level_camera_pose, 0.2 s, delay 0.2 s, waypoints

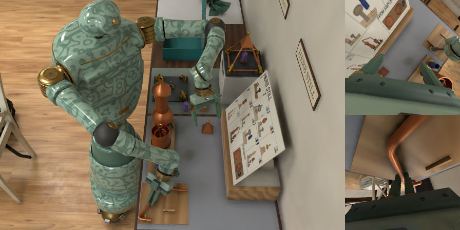R -97 1379 715, -38 80 -47, 79 1 -61, 11. L 138 1152 975, 15 93 -35, -92 0 -40, 98. Base. Camera 1400, 0 76 66, 100 1 0
R476845429462580453579501439011 L535788494515593465408500460098 B500500500

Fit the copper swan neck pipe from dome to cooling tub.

R476835434463580452580501440000 L535788494515593465409500459098 B500500499
